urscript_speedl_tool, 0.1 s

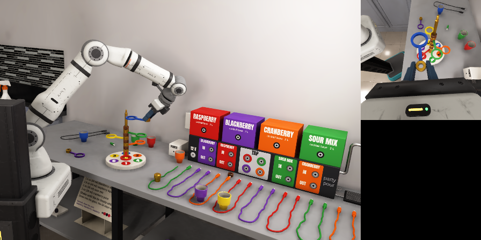R -135 373 1414, -61 74 28, 42 0 91, 27. Base. Camera 1518, 1 26 97, 100 -5 0

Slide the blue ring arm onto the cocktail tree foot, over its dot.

speedl(in_tool([0.114, 0.052, -0.013, -0.81, -0.01, 0.96]), a=5)
rq_move(252)
set_base([0.000, 0.000, 0.00])
